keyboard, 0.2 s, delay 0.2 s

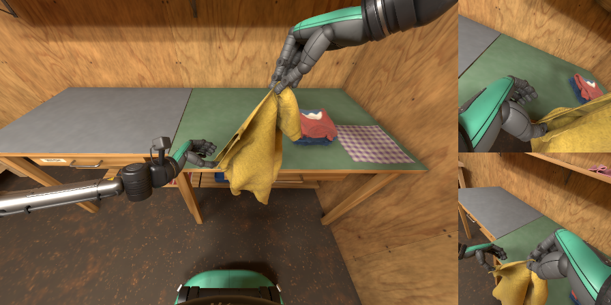R 97 130 296, -41 91 -4, -39 -14 91, 0, tips 17 41 124, 22 54 127, 3 47 125, -12 47 122, -28 49 109. L -47 360 318, 85 48 22, 26 -2 -97, 52, tips 15 -14 124, 21 -80 125, 4 -81 125, -13 -81 122, -27 -83 109. Base. Head 0 40. Camera 1294, 0 74 68, 100 0 0

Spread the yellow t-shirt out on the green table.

L> x2
